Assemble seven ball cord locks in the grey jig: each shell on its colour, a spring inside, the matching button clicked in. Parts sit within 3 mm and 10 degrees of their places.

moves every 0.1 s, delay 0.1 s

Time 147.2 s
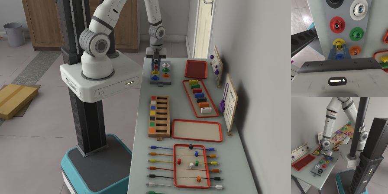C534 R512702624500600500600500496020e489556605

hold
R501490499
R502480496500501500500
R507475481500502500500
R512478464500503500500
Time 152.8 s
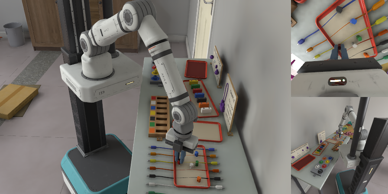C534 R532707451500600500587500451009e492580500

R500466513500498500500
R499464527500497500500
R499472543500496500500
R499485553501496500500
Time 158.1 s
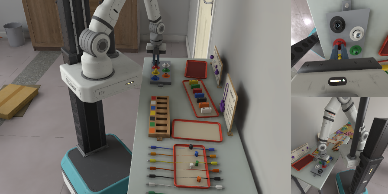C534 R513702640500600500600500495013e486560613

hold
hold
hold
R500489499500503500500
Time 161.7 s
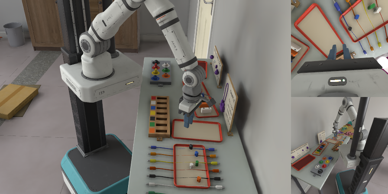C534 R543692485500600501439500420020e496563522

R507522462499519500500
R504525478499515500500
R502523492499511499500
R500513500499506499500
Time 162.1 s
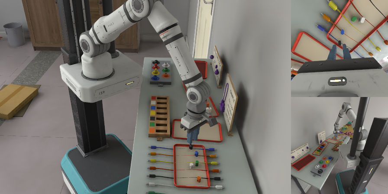C534 R546702471500600500421500439020e500575512

hold
R500500500500500500500
hold
R500501501
R499504501
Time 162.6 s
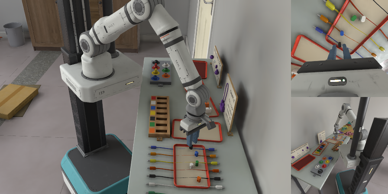C534 R546703471500600500420500440020e500575511

R499507500500499500500
R500509500
R500509500
hold
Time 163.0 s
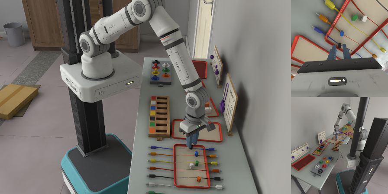C534 R546706472500600500420500440020e501577510

R500502500
hold
R500500500500500500480
hold
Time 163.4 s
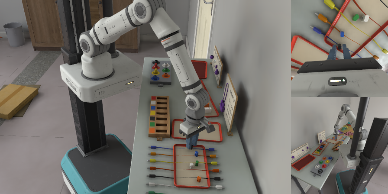C534 R546707472500600500420500440020e502578510

hold
hold
hold
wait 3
R500489500
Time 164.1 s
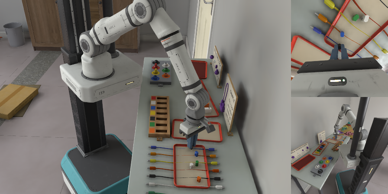C534 R546707471500600500420500440009e502578510

R500478502500501500500
R498467512500503500500
R496465526500505500500
R494472541500506500500
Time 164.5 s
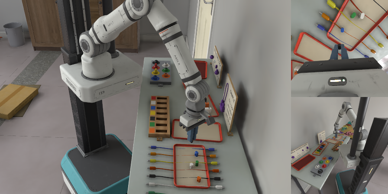C534 R545695476500600500418500443009e497569516

R492484552500506500500
R491495556501506501500
R491499557501506501500
R491500558500506500500
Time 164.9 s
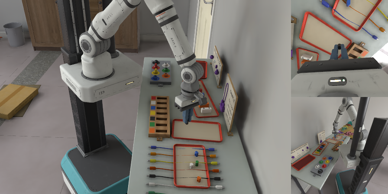C534 R541691499500600500413500450009e495559529

R491499558500506500500
R491499558500506500500
R491500557501506500500
R491500557501506500500
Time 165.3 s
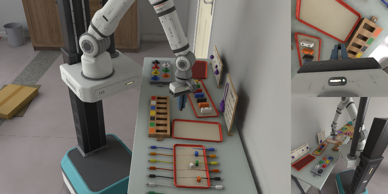C534 R537691523500600499409500458009e494554541

R491500557501506500500
R491499558500506500500
R491500558500506500500
R491500558501505500500
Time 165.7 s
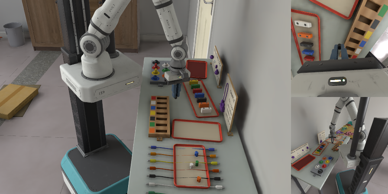C534 R533691546500600499406500466009e493550555

R491500558501506500500
R491500558501506500500
R491500558500506500500
R491500558501506500500
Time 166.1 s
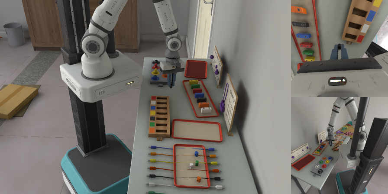C534 R529691570500600499403500474009e492549568

R492500558501506500500
R492500558501506500500
R492500558500506500500
R491500558500506500500
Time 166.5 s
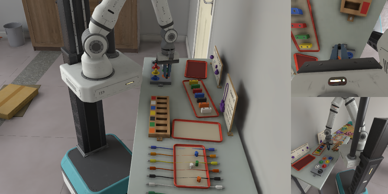C534 R525691594500600499401500483009e489549582

R491500558501506500500
R491500559501506500500
R492500559501506500500
R492500559501506500500
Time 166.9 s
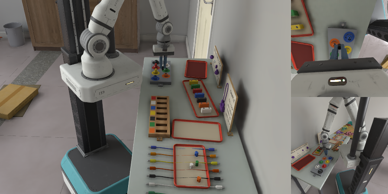C534 R520691618500600499400500491009e486550595

R492500558501506500500
R492500558500506500500
R491501558500506500500
R491504557501506500500
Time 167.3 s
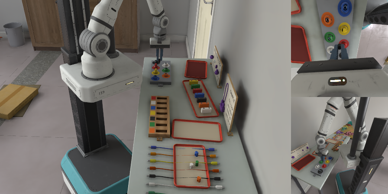C534 R516691642500600499400500500009e483554608

R492507551501506500500
R495513533
R498517516501503500500
R500512504
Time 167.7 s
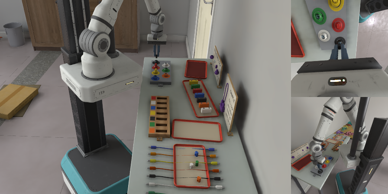C534 R514696656500600500400500507009e482560618

hold
R500500499
hold
hold
